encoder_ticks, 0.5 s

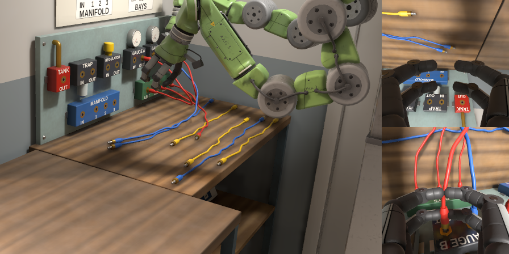R joints 6 54 35 16 64 -136 -40, 687 -205 180, 0 21 -98, 3 98 21, 0, tips 18 -9 130, 18 6 131, -18 9 129, -18 -14 129. L joints 12 -30 87 81 66 -149 -38, 492 260 209, 43 0 -91, 0 100 0, 23, tips 19 19 131, 18 -19 131, -18 -20 131, -18 20 131. Torso joints 706. Base. Camera -218 1524 589, 40 -86 -32, -89 -45 9
2113,2665,2451,2232,2772,503,1597,0,18,-9,130,18,6,131,-18,9,129,-18,-14,129,2183,1709,3036,2968,2804,356,1618,23,19,19,131,18,-19,131,-18,-20,131,-18,20,131,706,0,0,2048

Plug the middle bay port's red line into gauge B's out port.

2112,2709,2391,2234,2752,529,1577,0,18,10,116,18,-23,105,-18,-18,108,-18,15,109,2182,1713,3034,2965,2802,357,1618,23,18,20,131,18,-20,131,-18,-20,131,-18,20,131,706,0,0,2048
